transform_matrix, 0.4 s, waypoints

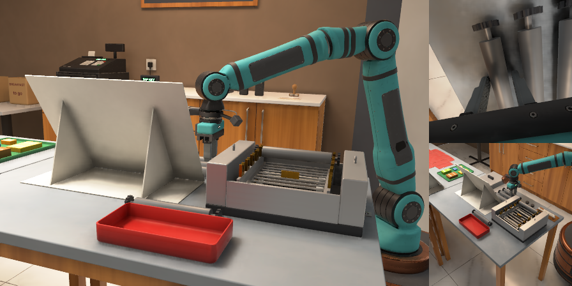R 702 -300 -3, 0 0 -100, 87 49 0, 37. Camera 1440 533 296, -65 -73 -21, -75 67 3
matrix: -0.493 0.870 -0.002 0.702 0.870 0.493 0.001 -0.300 0.002 -0.002 -1.000 -0.003; gripper: 0.037

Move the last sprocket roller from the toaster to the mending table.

matrix: -0.493 0.870 -0.002 0.702 0.870 0.493 0.001 -0.299 0.002 -0.001 -1.000 0.005
